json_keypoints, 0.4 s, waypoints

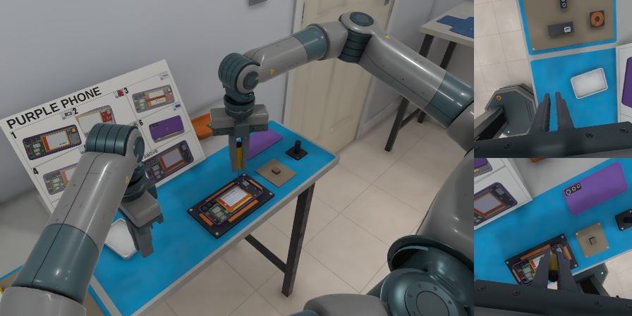R 559 57 931, 0 0 -100, -58 -82 0, 14. L 513 372 940, 0 0 -100, 100 -2 0, 13. Base. Camera 83 537 1545, 53 -53 -66, -70 -71 0
{"right": {"points": [559.6, 57.0, 1050.7, 569.2, 71.2, 930.7, 549.6, 43.3, 930.7]}, "left": {"points": [513.2, 372.0, 1059.9, 529.7, 371.7, 940.0, 497.0, 372.4, 939.9]}, "base": [0.0, 0.0, 0.000]}

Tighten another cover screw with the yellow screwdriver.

{"right": {"points": [559.2, 57.4, 1050.1, 555.0, 66.6, 930.1, 563.2, 48.3, 930.1]}, "left": {"points": [513.4, 372.3, 1059.6, 529.2, 372.2, 939.5, 496.6, 372.6, 939.7]}, "base": [-0.1, -0.1, -0.001]}
